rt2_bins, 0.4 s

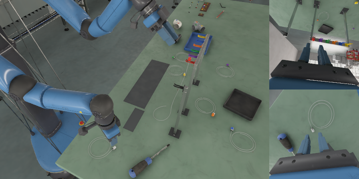R 641 -148 77, 1 1 -100, -87 49 0, 28. L 760 183 380, 71 -1 -71, 2 100 0, 28. Camera 902 -429 766, -31 61 -73, 91 42 -3

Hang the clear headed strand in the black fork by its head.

0 133 131 115 126 130 157 180 128 128 128 128 128 128 180
